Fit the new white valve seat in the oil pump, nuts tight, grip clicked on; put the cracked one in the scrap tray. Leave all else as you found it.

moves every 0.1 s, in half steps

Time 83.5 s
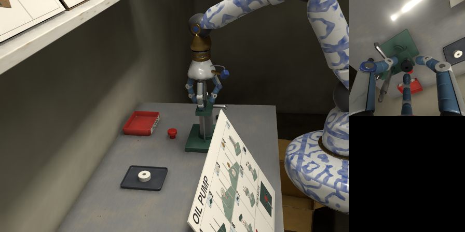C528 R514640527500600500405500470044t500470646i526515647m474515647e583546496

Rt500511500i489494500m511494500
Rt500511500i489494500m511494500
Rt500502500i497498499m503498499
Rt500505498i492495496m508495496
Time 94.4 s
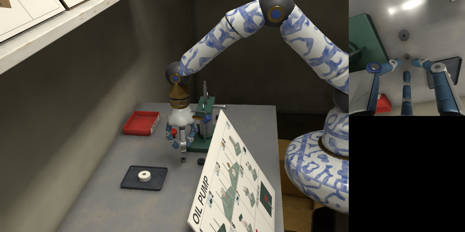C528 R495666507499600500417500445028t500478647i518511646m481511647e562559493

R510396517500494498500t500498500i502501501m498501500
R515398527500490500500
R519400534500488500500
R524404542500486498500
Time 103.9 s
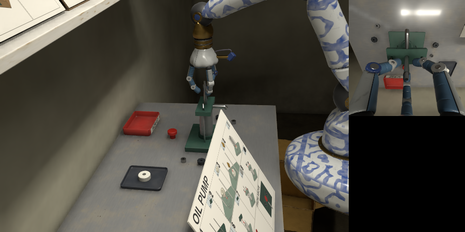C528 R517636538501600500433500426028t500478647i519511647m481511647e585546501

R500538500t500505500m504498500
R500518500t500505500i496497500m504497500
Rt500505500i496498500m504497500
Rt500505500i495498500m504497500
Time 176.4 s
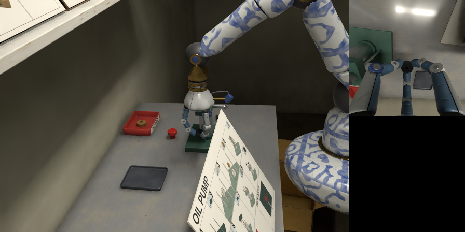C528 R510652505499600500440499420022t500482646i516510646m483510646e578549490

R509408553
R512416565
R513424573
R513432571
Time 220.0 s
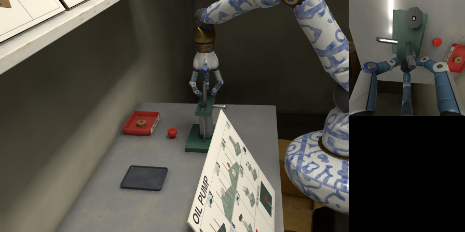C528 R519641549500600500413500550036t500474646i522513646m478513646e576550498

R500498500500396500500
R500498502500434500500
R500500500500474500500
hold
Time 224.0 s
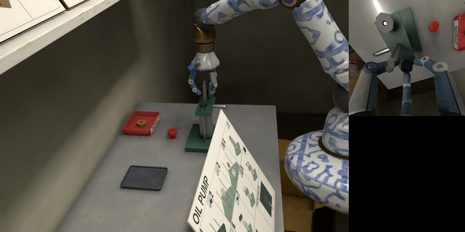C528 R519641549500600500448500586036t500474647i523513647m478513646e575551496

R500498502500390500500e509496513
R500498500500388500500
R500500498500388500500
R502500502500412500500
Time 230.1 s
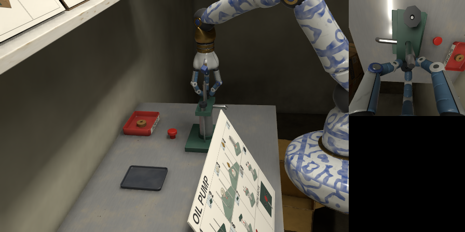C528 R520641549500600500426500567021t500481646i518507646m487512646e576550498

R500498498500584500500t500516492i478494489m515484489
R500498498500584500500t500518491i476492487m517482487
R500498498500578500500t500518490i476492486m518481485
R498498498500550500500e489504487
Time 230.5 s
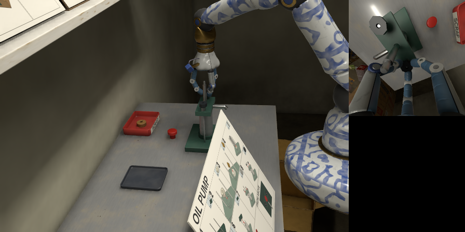C528 R520641549500600500474500597020t500482646i516508645m487511646e574551496

R498498498500520500500m518480486
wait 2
Rt500514493i482493491m515487490
R500496498t500505498i494498497m505494497
R500494498t500499500i501500500m499500500
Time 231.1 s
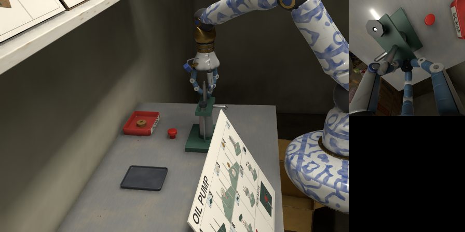C528 R520641549500600500478500598022t500481646i517509646m486512646e573551495

Ri501501500m499500500
Rt500498500i501501500m499500500
Rt500498500i501501500m499500500
R500498500t500494500i504503500m494502500
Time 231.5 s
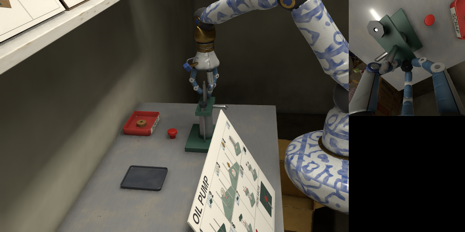C528 R519640549500600500478500597027t500479646i519510646m484514647e574551494

Ri505503500m492501499
hold
R500496500t500498500m496499500
R500474500
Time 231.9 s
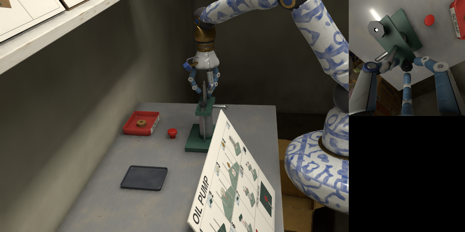C528 R519639549500600500478500597038t500474646i523513646m477514646e574551494

R500446500500498500500i500501501
R500422498500492500500
R501416494500484500500
R499432490500474500500
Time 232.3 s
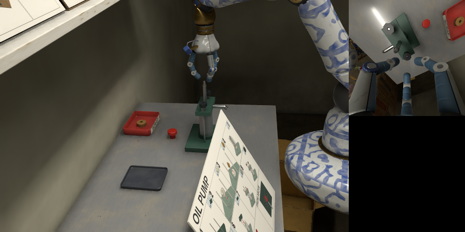C528 R519624548499600500470499595038t500473646i523514647m476514646e578548494

R499456488500466500500t500499500i501500500m499500500
R497474488500464498500
R497482488500464498500
R497490486500462500500
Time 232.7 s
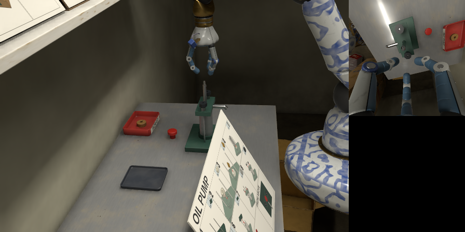C528 R519618546500600500446500584040t500472646i524514647m476514646e581547494

R499494486500462500500
R499496488500462500500
R497498488500464500500
R497500488500464500500
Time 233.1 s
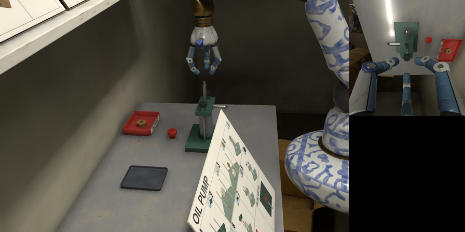C528 R518618543500600501425499566040t500472646i524514647m476514646e583546494

R499500486500464500500
R499500486498462500500
R497498488500462500500
R497498488500464500500
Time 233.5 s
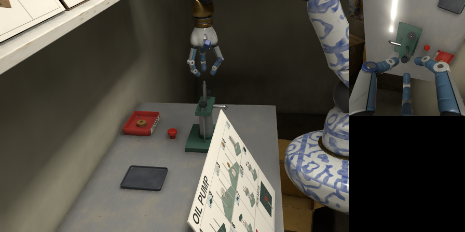C528 R517618540500600500410500543040t500472646i524514647m476514646e584546494

R497500486500464500500
R499500486500464500500
R499500488500462500500
R499498488500462500500
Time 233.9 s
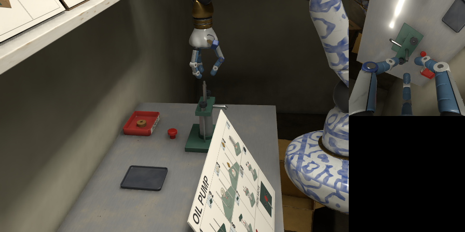C528 R517618538500600500401500517040t500472646i524514647m476514646e585545494

R497498488500464500500
R497498486500464500500
R497500486500462500500
R499500486500462500500
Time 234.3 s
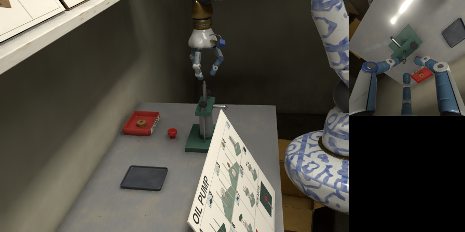C528 R516618535500600500401500490040t500472646i524514647m476514646e586545494

R499500488500464500500
R497498488500464500500
R497498488500464500500
R497500486500462500500
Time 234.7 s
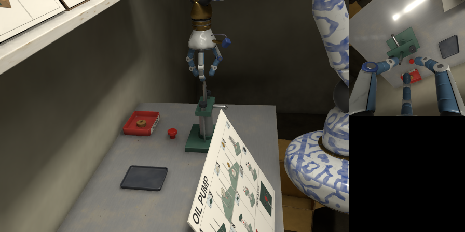C528 R516617532500600500407500464040t500472646i524514647m476514646e587544494

R499504488500462500500
R499506488500464500500
R497510486500464500500
R497514486500464500500
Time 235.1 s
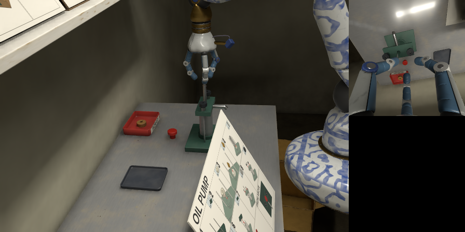C528 R515619529500600500420500440040t500472646i524514647m476514646e587544494

R497522486500464500500
R499538488500464500500
R499554488500466500500
R497560492500476500500e485506495
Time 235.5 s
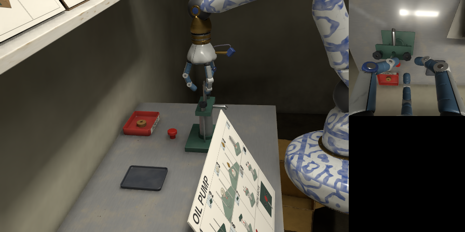C528 R515628527500600500438500422040t500472646i524514647m476514646e586545494

R498558498
R500538498500496502500
hold
hold
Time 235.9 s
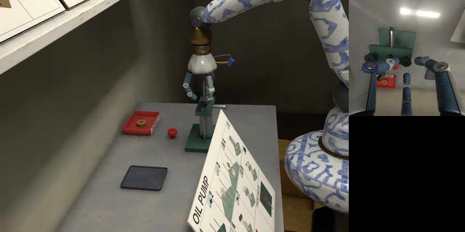C528 R515635527500600500440500420040t500472646i524514647m476514646e584546493

hold
R498514500
R496528500t500502500i497498499m502499500
R496530502t500508500i492496500m507496500
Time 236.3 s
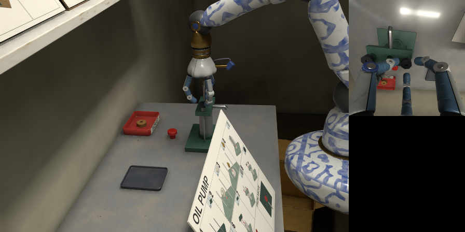C528 R514638527500600500440500420038t500473646i523513647m476513646e583546494

R500522502t500511500i490494500m510494500
R502512500t500504499i494497498m506497498
Rt500501500i499499500m501500500
Rt500504498i493496497m505497498
Rt500513495i485491493m515492493
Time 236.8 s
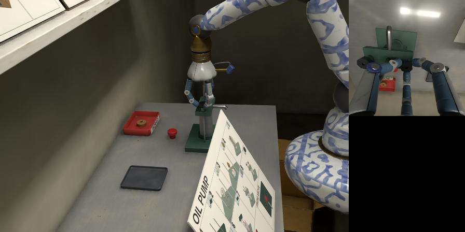C528 R514641527500600500440500420025t500480646i517510647m482510646e582547494

Rt500518492i478488488m521488488
hold
hold
R498500500500534500500t500513494i484490491m516490491
R498500500500568498500
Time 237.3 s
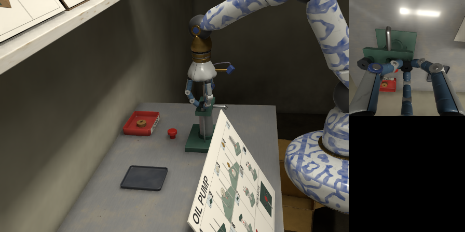C528 R514641527500600500433500425021t500481646i516509646m485510646e582547494

R500500500500584498500
R500500500500584500500t500514494i480492490m514486491
R502500498500584500500t500516492i476494488m513482489
R500500498500584500500t500515493i478495490m511483491
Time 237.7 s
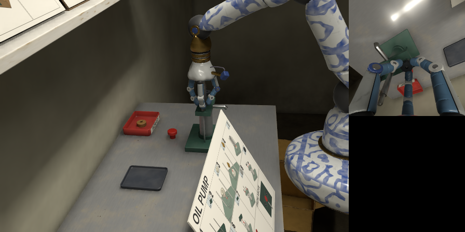C528 R514641527500600500403500477021t500481646i518506646m487512645e581547492

R500500498498584500500t500513494i480496491m510483492
R500498500498580500500t500515492i478495489m512482490
R500500500500552500500t500517492i476493488m515481488
Rt500519490i474492485m517479485
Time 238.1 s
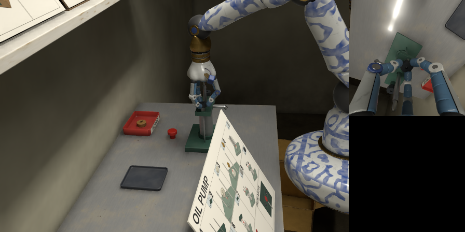C528 R514641527500600500404500528021t500481646i517507646m486511646e580547490

Rm517479486
hold
Rt500514493i481493490m515487490
Rt500505498i493498497m505494497
Rt500499500i501500500m499500500
Rt500499500i501501500m499500500
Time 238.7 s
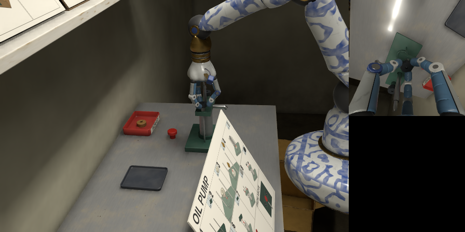C528 R514641527500600500404500529024t500480646i518507647m485513646e580547490

Rt500498500i501501500m498500500
Rt500498500i501501500m498500500
Rt500495500i505504500m495501500
Ri504504500m494501500
Rt500497500i503504500m495500500
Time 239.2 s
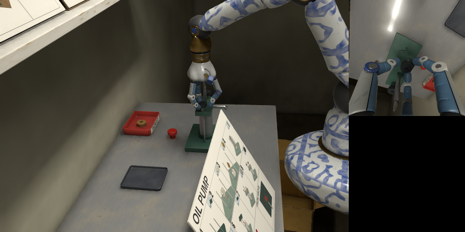C528 R514641527500600500404500529034t500474646i522511646m480514646e580547490

hold
R500498500500494500500
R500498500500456500500i500501500e502500500
R500500500500414500500
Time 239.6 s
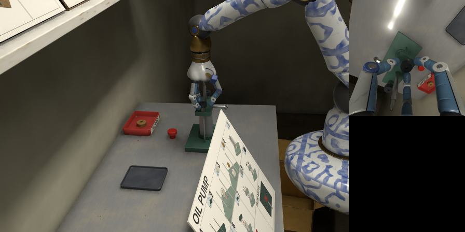C528 R514641527500600500400500508036t500474646i522512647m478513646e580547490

R500500500500392500500
R502500500500390500500
R502500500500388502500
R500500500500396502500
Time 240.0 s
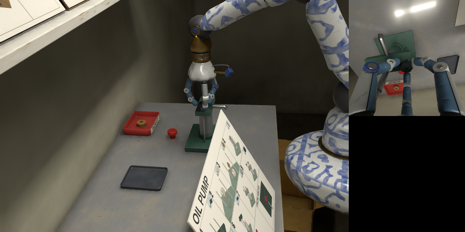C528 R514641527500600500425500434036t500474646i522513647m478513646e582547493

R500498502502434500500
R500498500502474500500
R500500498500496500500
R500500500t500502500i498499500m501499500
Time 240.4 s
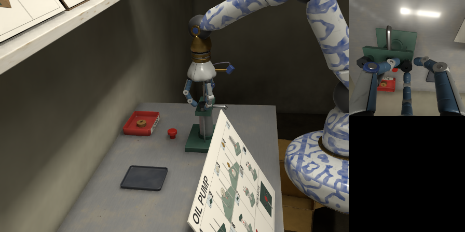C528 R514641527500600500440500420036t500474646i522513647m478513646e582547494

Rt500505500i496498500m506496500
Rm507495500
Rt500505500i496498500m503498500
Rt500505500i496497500m504498500
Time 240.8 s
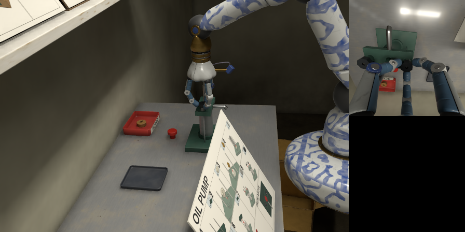C528 R514641527500600500439500420026t500479647i518511647m483510646e582547494

Rt500499500i496497500m499500500
Rt500506497i492495496m509495496
Rt500514493i483491490m518489490
R500500500500506500500t500517492i481489488m521488488
R500498500500534500500
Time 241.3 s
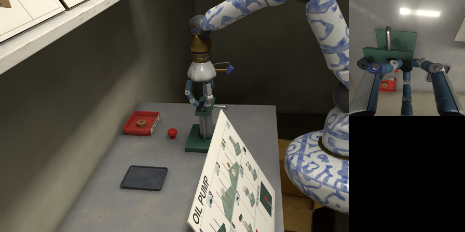C528 R514641527500600500436500423021t500481646i516508646m485509646e582547494

R500498500500564500500i481491489
R500498500500580500500m518487489
R502498500500584500500i478495488m516485488
R502498500498584500500t500517491i475495486m516481486e492502483
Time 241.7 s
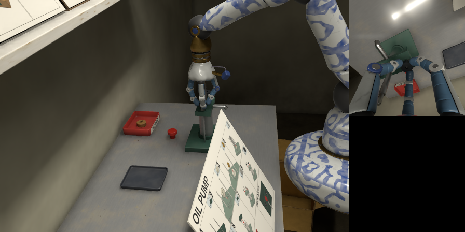C528 R514641527500600500405500470021t500481646i518505645m490514645e581547493

R500498498498584500500i474496486m514478487
R500498498500586500500t500518491i474497487m512475487
R500498504500580500500i478501490m512473487
R500496504500550500500i479503491m510470486
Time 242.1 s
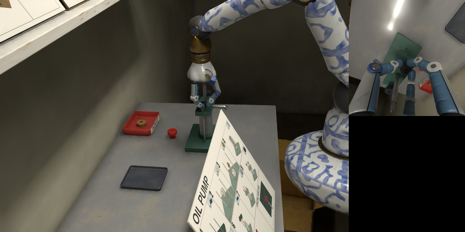C528 R514641526500600500403500526019t500481646i514500643m494518644e580547489

R501496506500520500500i479506492m508468486
Rt501518490i479508492m506467486
R503496506t501519490i479510492
Rt501515493i485505494m506474490
Rt500505498i495501498m503492497
R503494506t500499500i501500500m499500500
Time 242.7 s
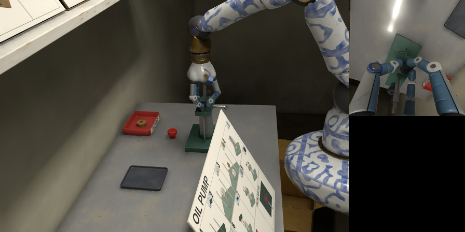C528 R514641526500600500404500529019t500481646i515500644m494518644e580548489

Rt500498500i501501500m498500500
R500492504t500498500i500502500m497499500
R500494504t500498500i500502500m497499500
Rt500494500i504506500m492501501
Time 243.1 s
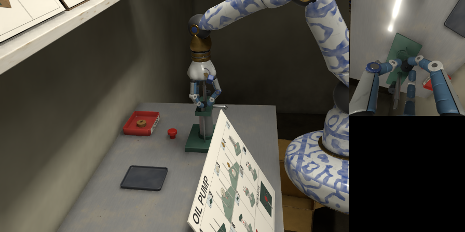C528 R514640527500600500405500530025t500478646i519500644m492520644e580547489

Ri506508501m488499502
Rt500496500i506512501m487496502
R500496500i504511502m491495502
R500478500t500500501i501506502m495496501
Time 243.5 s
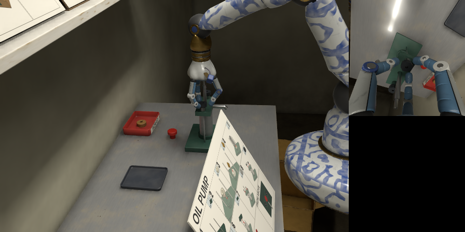C528 R514640527500600500405500530037t500473646i524511645m479516646e580547489

R498458500i499502501
R482456502500492500500
R462468502500484500500t500497500i502501500m497501500
R436482506500476500500t500493500i506503500m493503500
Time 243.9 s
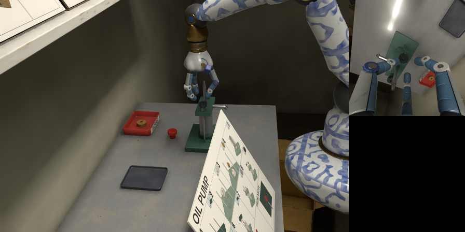C528 R510632527500600500403500524039t500473647i524514647m477514647e579548489

R421494510500470500500
R420520520500468500500
R430546529500468500500
R451568537500474502500
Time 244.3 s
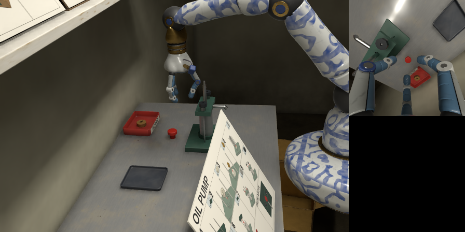C528 R495635531501600500400501502052t500466647i529517647m471517647e565557494

R468584543500478502500
R478590544500480502500
R478592546500482502500
R480594544500482502500
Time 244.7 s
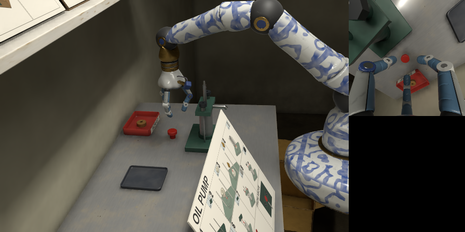C528 R489653540501600500401501487052t500466647i530517647m470517647e556568501

R482590542500484502500
R487578531500488502500
R494562519e481532510
R497534506
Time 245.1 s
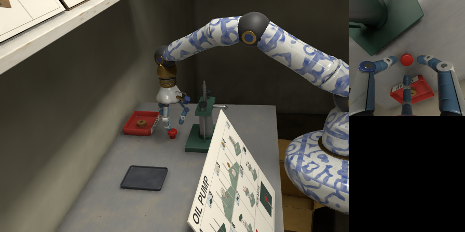C528 R486670547501600499402501479052t500466647i530517647m470517647e550577507

R498512502502498502500
hold
R502498500
hold
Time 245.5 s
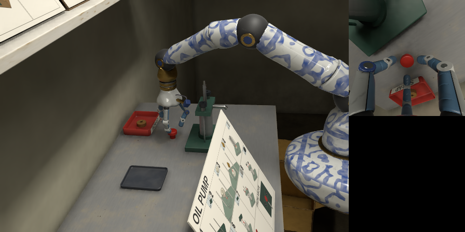C528 R486671547500600500403500478052t500466647i530517647m470517647e549578507

R500502500
R500516500
R500530498t500504500i497499500m503498500
R500530498t500509500i492496500m507495500
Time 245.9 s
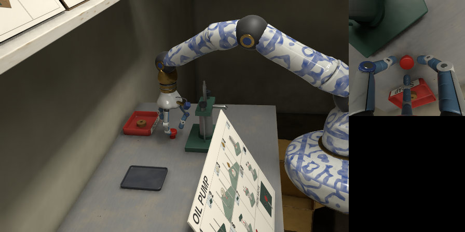C528 R486674547500600500403500478051t500467647i529517647m471517647e549579507

R502522500t500512500i489494500m511494500
R502512500t500504499i495497499m505497499
Rt500514494i483490492m518490492
Rt500503499i496498499m504498499
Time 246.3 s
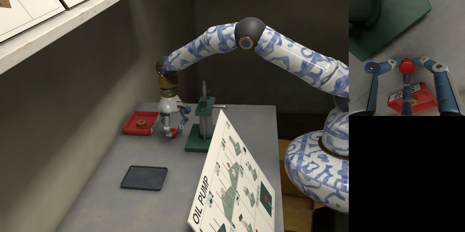C528 R486678547500600500402500478031t500477646i521512646m479512646e548580507

Rt500514495i483491493m516491493
Rt500524488i471484482m529483482
Rt500531482i464479472m536479472
Rt500528484i465480474m535480474
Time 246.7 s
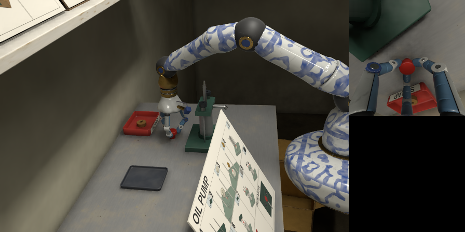C528 R486678547500600500403500478028t500479646i519511646m480512646e548580507

Rt500527485i467481476m533480476
R500494500t500525486i468482478m532481478
R500472500i469483478m531481478
R500444500t500524487i469483479
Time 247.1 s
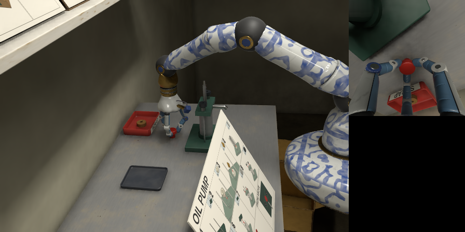C528 R486675547500600500402500478028t500479646i519511646m480512646e549579507

R500414500m531482479
R502396500
R510388499498496500500
R518388496500492500500
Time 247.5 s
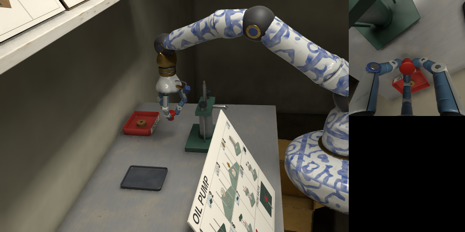C528 R486655547500600500403500477028t500479646i519511646m480512646e554571506

R529390491500486498500
R541394488500480498500i470483480
R555402487500474500500
R567408484500468500500
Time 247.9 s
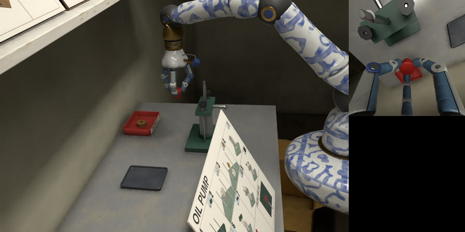C528 R495633544499600501407499464028t500479646i519511646m480512646e565559503

R574412479500464498500
R576418479500464498500
R574424479500464498500
R567434482500468498500
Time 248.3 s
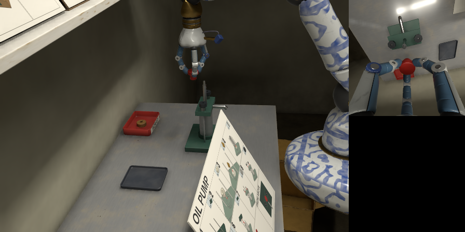C528 R510615540499600501419499442028t500479646i519511646m480512646e581548498

R547466487500476496500
R529496491498486496500
R512508497
R504504500500498500500
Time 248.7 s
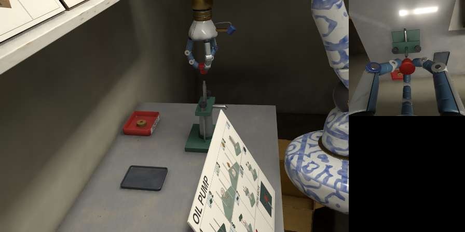C528 R517612538500600500426500433028t500479646i519511646m480512646e587545497

hold
hold
R500524502500500498500
R500546504t500523488i470484480
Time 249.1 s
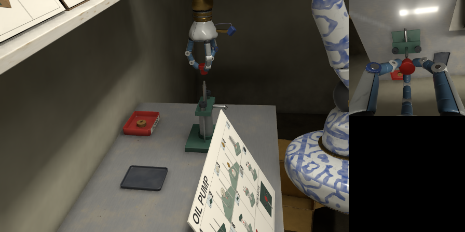C528 R517614538500600500427500432028t500479646i519511646m480512646e587545497

R500544502
R500526500e495502494
Re497500492
hold
